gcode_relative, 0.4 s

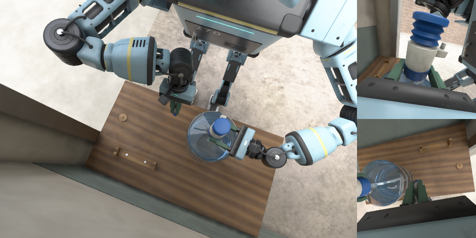R 384 -71 330, 39 5 -92, 3 -100 -4, 9. L 406 95 321, -13 -98 -14, -99 13 -1, 58. Base. Camera 578 15 1053, -22 -8 -97, -34 94 0

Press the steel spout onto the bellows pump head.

T1 G91 G1 X-19.1 Y75.3 Z55.0 A-0.6 B-0.2 C-0.5 S0.0
T2 G91 G1 X0.0 Y0.0 Z0.0 A0.0 B0.0 C0.0 S48.0
